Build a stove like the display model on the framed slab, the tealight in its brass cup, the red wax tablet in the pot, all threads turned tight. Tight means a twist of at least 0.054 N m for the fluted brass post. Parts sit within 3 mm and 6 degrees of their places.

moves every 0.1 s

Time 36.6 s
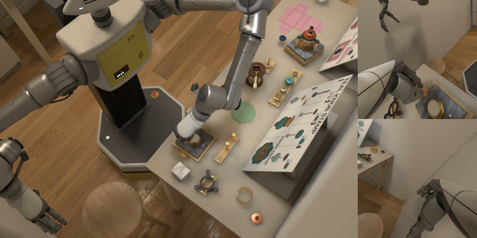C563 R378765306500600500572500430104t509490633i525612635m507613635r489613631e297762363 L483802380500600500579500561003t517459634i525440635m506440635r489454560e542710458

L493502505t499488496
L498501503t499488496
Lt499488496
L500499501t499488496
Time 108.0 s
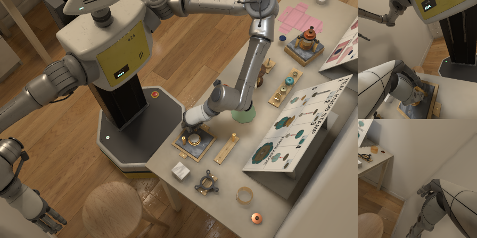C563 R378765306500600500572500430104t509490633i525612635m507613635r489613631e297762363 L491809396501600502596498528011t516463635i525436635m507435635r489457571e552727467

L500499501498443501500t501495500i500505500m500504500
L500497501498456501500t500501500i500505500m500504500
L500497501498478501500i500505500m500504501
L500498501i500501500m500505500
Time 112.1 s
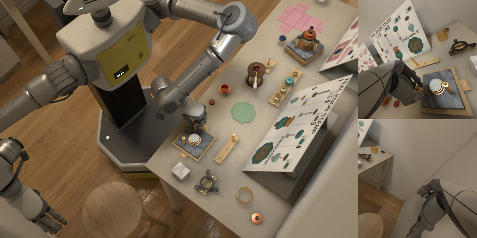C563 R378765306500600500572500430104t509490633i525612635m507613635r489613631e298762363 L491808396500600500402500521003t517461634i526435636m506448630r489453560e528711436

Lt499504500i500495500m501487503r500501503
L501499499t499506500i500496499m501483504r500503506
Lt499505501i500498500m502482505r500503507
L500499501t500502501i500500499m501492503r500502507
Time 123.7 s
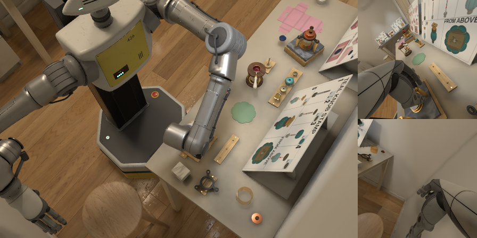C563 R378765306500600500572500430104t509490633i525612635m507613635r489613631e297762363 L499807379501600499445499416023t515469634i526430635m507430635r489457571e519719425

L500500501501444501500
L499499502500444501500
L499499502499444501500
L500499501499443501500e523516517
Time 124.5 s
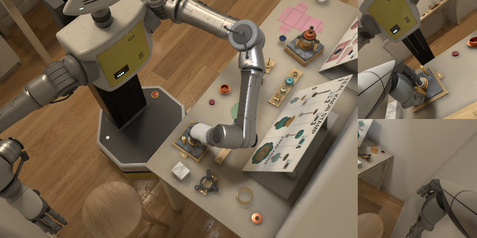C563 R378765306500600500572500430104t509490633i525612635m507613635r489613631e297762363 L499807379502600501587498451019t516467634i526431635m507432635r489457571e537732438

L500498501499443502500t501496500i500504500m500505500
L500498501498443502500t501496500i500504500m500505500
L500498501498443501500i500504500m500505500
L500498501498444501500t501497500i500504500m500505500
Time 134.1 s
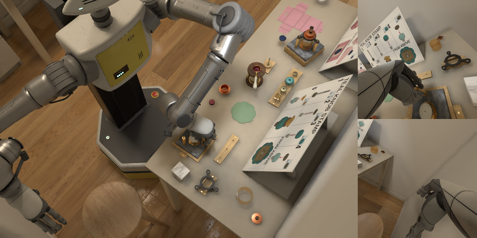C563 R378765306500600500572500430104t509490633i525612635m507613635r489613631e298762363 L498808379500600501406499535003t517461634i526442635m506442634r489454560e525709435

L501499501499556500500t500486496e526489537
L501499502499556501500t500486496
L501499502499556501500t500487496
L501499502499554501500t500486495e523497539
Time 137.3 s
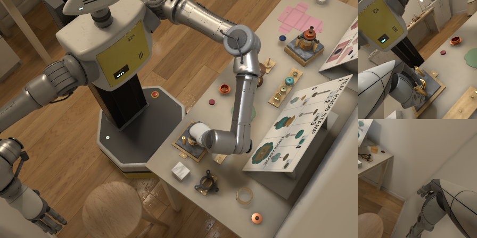C563 R378765306500600500572500430104t509490633i525612635m507613635r489613631e297762363 L499808379502600500564499423023t515469634i525430635m507431635r489457571e533733434

L500499501499443502500t501495500i500504500m500505500
L501499501499443502500t501495500i500504500m500505500
L500498501499443501500t501496500i500504500m500506500
L500498501499443501500t501496500i500504500m500506500
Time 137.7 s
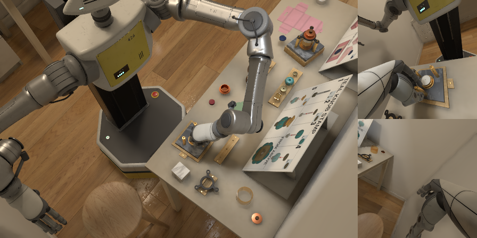C563 R378765306500600500572500430104t509490633i525612635m507613635r489613631e297762363 L499808379502600501600498495013t516464634i525434635m507436636r489457571e545732451

L500498501498443501500t501496500i500504500m500506500
L500498502498454502500t501496500i500505500m500500499
L500498502498475502500t500501500i500505500
Lt500501500i500505500
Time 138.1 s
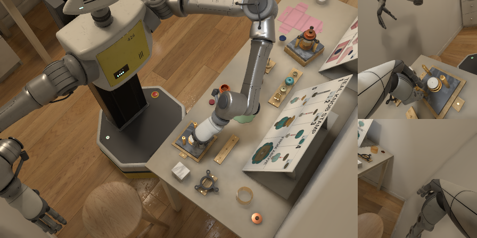C563 R378765306500600500572500430104t509490633i525612635m507613635r489613631e297762363 L498808379500600501583499555008t516462635i526440636m507438635r489457571e550725463

Lt500496499i500501499m500503499
Lt501490497i499503498m500505498r500500499
L500499501499510500500t501491498m500504499r500500497
L500499501500532500500t501492498i499504499m499504499
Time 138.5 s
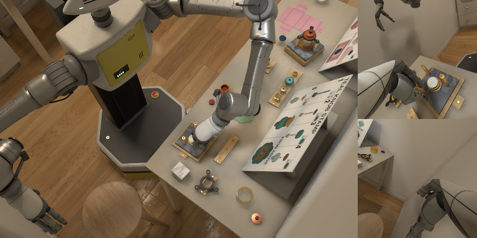C563 R378765306500600500572500430104t509490633i525612635m507613635r489613631e297762363 L499808379500600500589500546005t517460634i526439635m507440635r489457569e550726463

L500499501500549500500t501491497i499505498r500500497
L499500501500555500500t501490497i499506498m499505498r500500497
L499499501500557500500t501489497i498506498m500505498r500500497
L499499501501557499500t501487496i498506498m500506497r500500497
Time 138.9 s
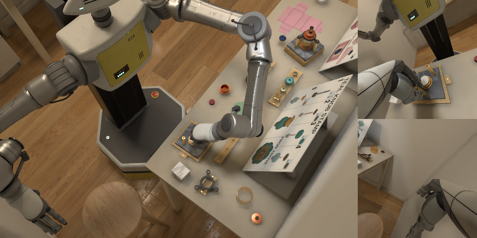C563 R378765306500600500572500430104t509490633i525612635m507613635r489613631e297762363 L499808379499600499595500468003t517460634i525440635m506440635r489457565e544735448

L499499501501556499500t501487495r500499497
L499499501501556499500t500487495r500499497
L499499502500556499500t500487495e466492462
L499499502500557498500t500487496r500499498
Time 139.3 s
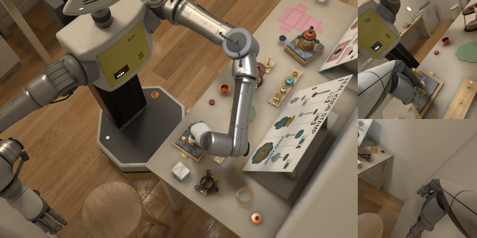C563 R378765306500600500572500430104t509490633i525612635m507613635r489613631e297762363 L499808379499600499541500409003t517460634i525441635m506441634r489456562e532734432

L500499502500557498500t500487496
L500499502500556498500t500486496r500499499
L500499502500556498500t500486495r500498499
L500499502500557498500t500486495
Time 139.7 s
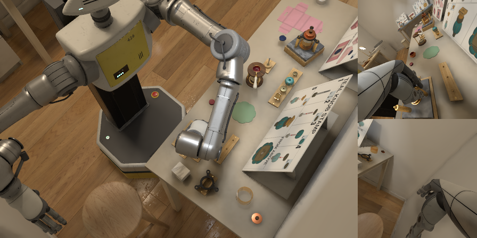C563 R378765306500600500572500430104t509490633i525612635m507613635r489613631e297762363 L498808379499600499461499408003t517460634i525441635m506441634r489454560e523727425

L501499502501557499500t500486495e488474498
L501499502500557499500t499486495
L501499502500556499500t499486495
L501499502500556499500t499486495i499505498
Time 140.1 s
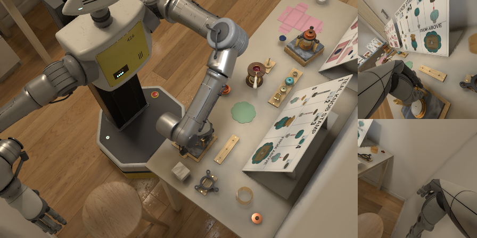C563 R378765306500600500572500430104t509490633i525612635m507613635r489613631e297762363 L498808379499600500406499466003t517460634i525441635m506441634r489453560e521717427

L502499502500557499500t499486495
L502499502499556500500t499486495
L502499502499556500500t499485495e520483530
L502499501500556500500t499485495
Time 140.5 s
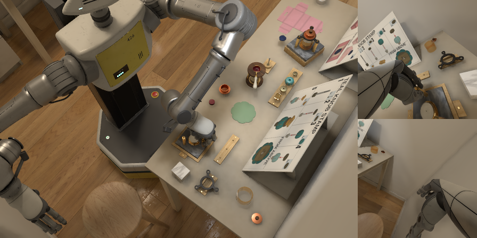C563 R378765306500600500572500430104t509490633i525612635m507613635r489613631e297762363 L498808379500600500411499546003t517461634i525441635m506442634r489453560e527709437

L501499501500556500500t499485495i499504499
L501499501499557500500t498485495e528495542
L501499502499556501500t498485495
L501500502500554501500t498485495e518496535
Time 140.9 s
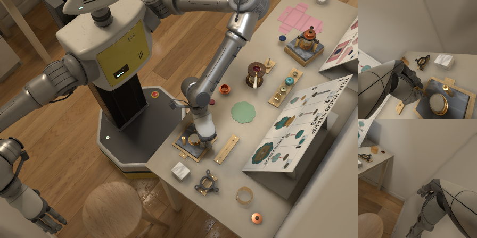C563 R378765306500600500572500430104t509490633i525612635m507613635r489613631e297762363 L498808379500600502472498596003t517460634i525441635m506441634r489453560e538706453

L501500502500549501500t499491497i499503499m500503499e503486520
L501499501499537501500t500498500i500501500m500501500
L501499500498522501500t500501500i500501500m500501500e497492503
Lt500501500i500500499m500500499e496495499
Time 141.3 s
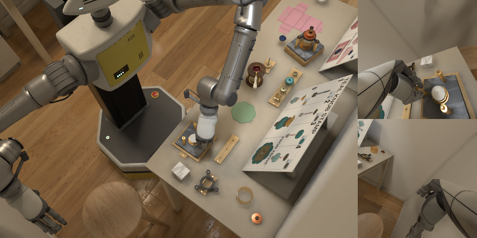C563 R378765306500600500572500430104t509490633i525612635m507613635r489613631e297762363 L498808379501600501518499598005t516462635i526440636m506441635r489453560e538701458

L501499501499498501500t500501500i500499500m500499500
L500499501500491501500i499499500m500498500
L499500502500483501500t500503499i499497499m500495500e502505497
L500500502500468500500t499507499i500491499m500491500r500502504
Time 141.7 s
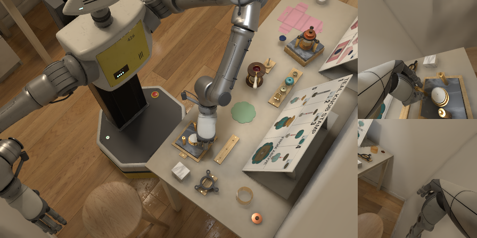C563 R378765306500600500572500430104t509490633i525612635m507613635r489613631e297762363 L498808379500600501505499600009t516463634i525438635m506439634r489453560e537700457

L501499501499454500500i500489500m500492501r500503507
L500498500499447499500t499504500i500494500r500503507
L498498500500444499500i500499501m501498501r500501506e476505459
L498499500500444498500r500500504
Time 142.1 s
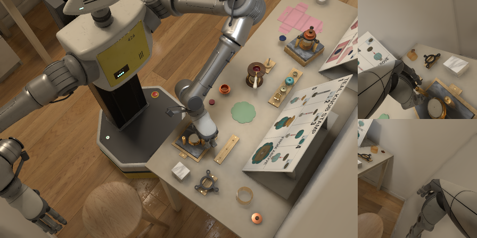C563 R378765306500600500572500430104t509490633i525612635m507613635r489613631e297762363 L499808379498600500438499578023t515469634i525429635m506431635r489457568e534705448

L499499501501444498500r500500503
L500499502501443499500
L500500503501443499500
L499500502501443499500e478518469
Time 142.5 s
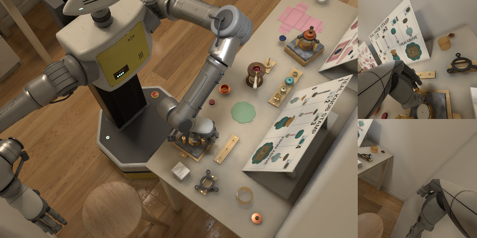C563 R378765306500600500572500430104t509490633i525612635m507613635r489613631e298762363 L499808379499600499400499497023t515469634i525430636m507431635r489457571e523710433

L498500501501444500500
L499500501500444500500
L500500502500444500500
L500500502501443500500
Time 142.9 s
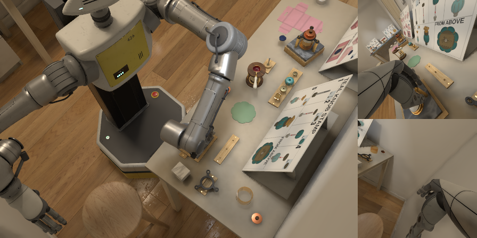C563 R378765306500600500572500430104t509490633i525612635m507613635r489613631e297762363 L499808379500600499434499425023t515469634i525430636m507431635r489457571e520719425

L499500502501443501500
L500500501500444501500
L500500501500443500500e514521507
L500500502500443501500
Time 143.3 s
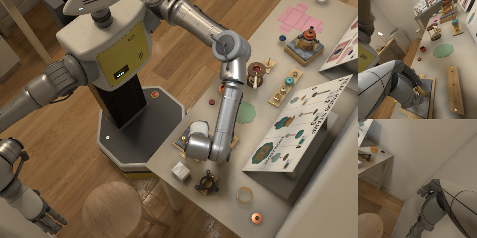C563 R378765306500600500572500430104t509490633i525612635m507613635r489613631e297762363 L499808379501600500510500401023t515469634i525430636m507431635r489457571e524729426

L500500502499444501500
L501499501499443501500
L500499501499443501500t500499501i500503500m500502500
L500499501499443501500t501496501i500506500m500505500
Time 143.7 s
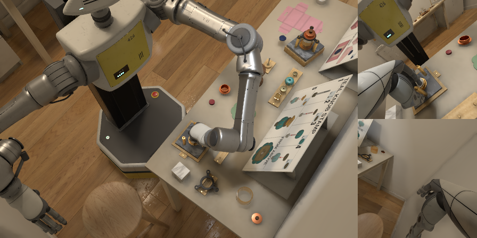C563 R378765306500600500572500430104t509490633i525612635m507613635r489613631e297762363 L499808379502600500580499440022t515469634i525431636m507431636r489457571e535734436

L500499502499443501500t501495500i500506500m500506500
L500498502499443502500t501494500i500507500m500506500
L500498501499443502500t501494500i500507500m500506500
L501498501498443501500t501495500i500507500m500506500
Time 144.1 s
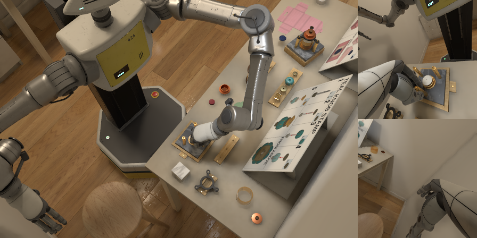C563 R378765306500600500572500430104t509490633i525612635m507613635r489613631e297762363 L499808379502600502598498518007t516462635i526439636m507439636r489457571e547732454

L500499501498447501500t501495500m500501500
L500498501498466502500t500496498i499504498m499503498
Lt501490496i499505497m499506496r500500498
Lt501485495i498507497m499508496r500500497
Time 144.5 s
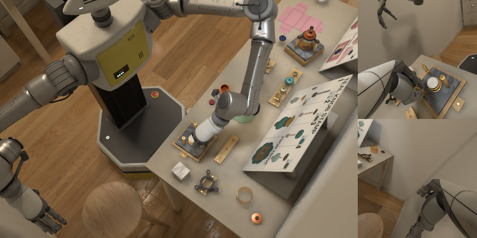C563 R378765306500600500572500430104t509490633i525612635m507613635r489613631e297762363 L498809379500600501584500555004t517461634i526441635m506440635r489456570e550726463

L500498501499499500500t501490497i499505498m500505498r500500497
L500498501t501490497i498506498r500500497
Lt501490496r500500497
Lt500490497r500500497
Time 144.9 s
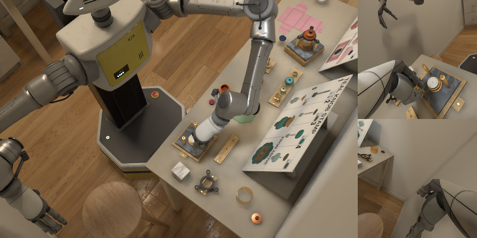C563 R378765306500600500572500430104t509490633i525612635m507613635r489613631e297762363 L499808379500600500583500556003t517460634i526441636m507441635r489456566e550726464

Lt500489497r500499497
L500498501500513500500t501485495i498509497m500506497r500499497
L500499501500534500500t501482493i498510496m499508496r500499497
L500499501500550500500t501482493i497511496
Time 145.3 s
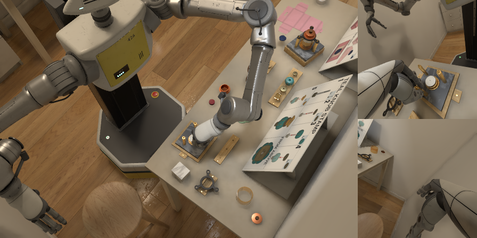C563 R378765306500600500572500430104t509490633i525612635m507613635r489613631e297762363 L499808379500600500593500536002t517460634i526441636m507441635r489455562e550730461

L499499501500556500500t501482493r500499498
L499499501500557500500t501483493i497511495m500508496
L499499501501556499500t501483493r499498499
L499499501501556499500t501482493
